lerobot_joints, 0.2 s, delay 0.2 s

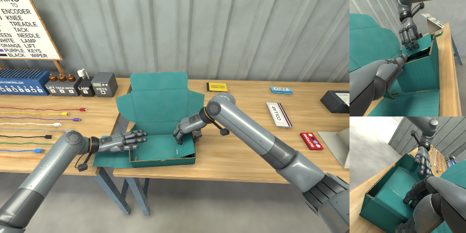R joints 33 36 -36 101 77 -74 -47, 530 -52 70, 3 5 -100, -4 100 5, 43, tips 16 15 124, 26 73 125, 6 75 124, -15 69 121. L joints 1 40 -9 103 91 -60 -52, 499 191 18, 5 -42 -90, -50 77 -39, 26, tips 58 -103 74, 33 -140 100, 6 -152 102, -22 -143 98. Torso joints 650. Base. Head 0 46. Camera 129 -1 627, 70 0 -72, 0 -100 0
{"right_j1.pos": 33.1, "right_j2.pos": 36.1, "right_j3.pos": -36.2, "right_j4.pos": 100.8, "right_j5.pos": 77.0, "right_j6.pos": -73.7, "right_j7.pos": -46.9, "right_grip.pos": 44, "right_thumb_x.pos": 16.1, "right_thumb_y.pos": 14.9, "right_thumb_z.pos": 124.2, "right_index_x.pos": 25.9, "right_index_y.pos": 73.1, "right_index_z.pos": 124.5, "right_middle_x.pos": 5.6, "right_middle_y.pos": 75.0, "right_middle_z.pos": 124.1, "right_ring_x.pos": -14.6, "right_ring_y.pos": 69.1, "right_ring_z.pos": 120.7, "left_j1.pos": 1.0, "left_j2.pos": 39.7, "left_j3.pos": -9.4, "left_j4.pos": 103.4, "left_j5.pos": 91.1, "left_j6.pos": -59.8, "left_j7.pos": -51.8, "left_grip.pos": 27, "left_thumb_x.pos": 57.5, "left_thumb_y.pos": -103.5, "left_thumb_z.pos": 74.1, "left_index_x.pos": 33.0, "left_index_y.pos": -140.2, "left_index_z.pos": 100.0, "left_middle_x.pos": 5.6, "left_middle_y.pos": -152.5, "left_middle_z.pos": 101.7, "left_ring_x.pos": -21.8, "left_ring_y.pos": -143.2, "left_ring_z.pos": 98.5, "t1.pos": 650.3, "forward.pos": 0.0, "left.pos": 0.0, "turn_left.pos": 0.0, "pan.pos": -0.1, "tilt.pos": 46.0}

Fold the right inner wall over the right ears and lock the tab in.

{"right_j1.pos": 33.3, "right_j2.pos": 35.9, "right_j3.pos": -36.6, "right_j4.pos": 100.2, "right_j5.pos": 76.8, "right_j6.pos": -73.9, "right_j7.pos": -46.8, "right_grip.pos": 29, "right_thumb_x.pos": 17.6, "right_thumb_y.pos": 27.7, "right_thumb_z.pos": 122.8, "right_index_x.pos": 25.1, "right_index_y.pos": 68.7, "right_index_z.pos": 124.6, "right_middle_x.pos": 5.6, "right_middle_y.pos": 72.8, "right_middle_z.pos": 124.2, "right_ring_x.pos": -14.6, "right_ring_y.pos": 67.7, "right_ring_z.pos": 120.7, "left_j1.pos": 0.6, "left_j2.pos": 39.6, "left_j3.pos": -10.2, "left_j4.pos": 103.1, "left_j5.pos": 90.5, "left_j6.pos": -59.9, "left_j7.pos": -52.0, "left_grip.pos": 29, "left_thumb_x.pos": 60.3, "left_thumb_y.pos": -102.6, "left_thumb_z.pos": 74.1, "left_index_x.pos": 32.9, "left_index_y.pos": -140.6, "left_index_z.pos": 99.6, "left_middle_x.pos": 5.6, "left_middle_y.pos": -152.6, "left_middle_z.pos": 101.6, "left_ring_x.pos": -21.6, "left_ring_y.pos": -141.2, "left_ring_z.pos": 100.9, "t1.pos": 649.6, "forward.pos": 0.0, "left.pos": 0.0, "turn_left.pos": 0.0, "pan.pos": -0.1, "tilt.pos": 46.0}
